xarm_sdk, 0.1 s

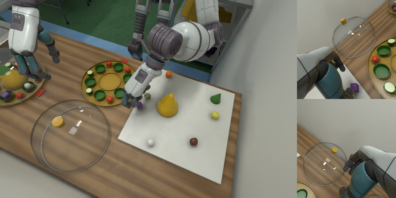R 840 -54 237, 0 0 -100, 100 9 0, 48, tips 21 24 153, 34 92 155, 9 92 154. L 770 224 89, -1 -1 -100, -95 31 1, 34, tips 24 -21 140, 24 -95 141, 8 -54 93. Base. Camera 1049 360 624, -47 -15 -87, -35 94 3
right.set_servo_cartesian([839.7, -54.1, 236.9, 179.8, 0.1, 95.0])
right.set_gripper_position(343)
right.move_thumb(21.4, 23.9, 153.2)
right.move_index(33.7, 92.5, 154.6)
right.move_middle(8.7, 92.3, 154.5)
left.set_servo_cartesian([770.3, 224.4, 89.2, 179.5, -0.6, -107.9])
left.set_gripper_position(239)
left.move_thumb(23.7, -20.6, 140.5)
left.move_index(23.6, -94.8, 140.8)
left.move_middle(8.3, -54.2, 93.4)
base.move(0.0, 0.0, 0.0)

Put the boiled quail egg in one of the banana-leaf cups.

right.set_servo_cartesian([839.4, -54.3, 236.8, 179.8, 0.0, 95.0])
right.set_gripper_position(345)
right.move_thumb(21.5, 23.5, 153.3)
right.move_index(33.7, 92.0, 153.9)
right.move_middle(8.7, 92.2, 154.5)
left.set_servo_cartesian([800.4, 249.1, 93.8, 179.9, 0.0, -106.6])
left.set_gripper_position(198)
left.move_thumb(24.0, -25.3, 132.9)
left.move_index(24.5, -90.8, 135.0)
left.move_middle(8.3, -54.2, 93.3)
base.move(0.0, 0.1, 0.0)
